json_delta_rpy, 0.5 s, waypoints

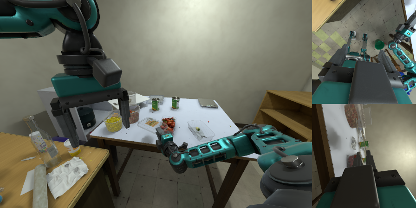R 494 -332 101, 97 -25 -5, 5 -1 100, 16. L 341 -63 332, 0 0 -100, 0 -100 0, 94. Camera 116 -53 481, 75 -52 -41, -57 -82 0

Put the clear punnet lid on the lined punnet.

{"right": {"position": {"x": -99.8, "y": -177.2, "z": 7.0}, "rotation": {"roll": -0.6, "pitch": 1.6, "yaw": -33.5}, "grip": 0.11}}
